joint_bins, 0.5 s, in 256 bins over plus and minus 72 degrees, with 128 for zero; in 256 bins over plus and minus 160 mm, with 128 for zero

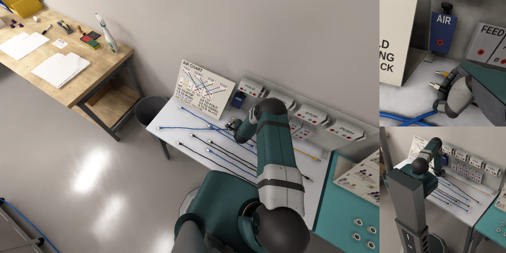R joints -19 88 89 -43 43, 571 215 847, 11 47 -87, 97 -23 0, 8, tips 18 31 106, 18 63 108, 6 43 74. Torso joints 915. Base. Camera -7 204 1846, 38 22 -90, 50 -86 0

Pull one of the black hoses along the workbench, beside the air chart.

128 128 128 128 128 5 128 130 128 129 124 128 128 128 128 128 128 128 128
